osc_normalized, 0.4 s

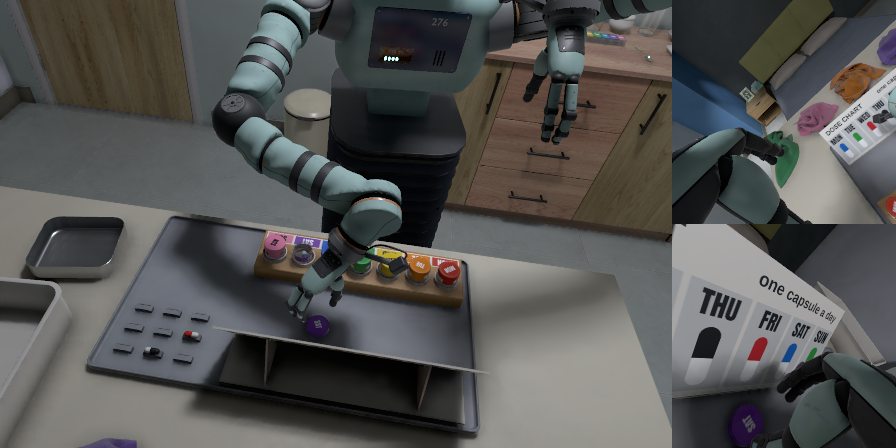R 576 -177 64, -1 0 -100, 51 -86 0, 46, tips 13 10 105, 18 68 105, 3 68 105. L 474 108 390, 0 0 -100, -100 0 0, 81, tips 13 10 103, 18 -89 104, 3 -90 105. Base. Camera 1042 -196 721, -71 5 -70, 0 100 7

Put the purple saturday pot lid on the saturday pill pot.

[0.024, 0.016, -0.020, 0.000, -0.001, -0.021, -0.13, 0.000, 0.000, 0.000, 0.000, 0.000, 0.000, 0.000, 0.000, 0.000, -0.002, -0.001, 0.001, 0.000, 0.000, 0.000, -1.00, 0.000, 0.000, 0.000, 0.000, 0.000, 0.000, 0.000, 0.000, 0.000, 0.000, 0.000, 0.000]
